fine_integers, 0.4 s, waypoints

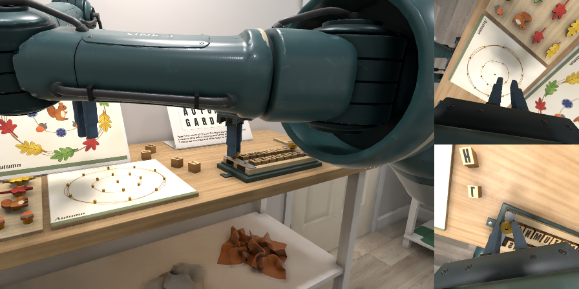R 416 107 53, -1 1 -100, 58 -81 -1, 23. L 461 423 119, -1 -2 -100, 91 42 -2, 18. Base. Camera -133 480 234, 83 -49 -25, -51 -86 2
41573,10674,5318,-29804,-9603,97,2305,46138,42284,11893,16843,26483,-385,1772,0,0,0

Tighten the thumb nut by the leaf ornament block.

41556,10672,5321,-30999,4315,18,0,46149,42315,11895,16843,26483,-386,1772,10,8,2
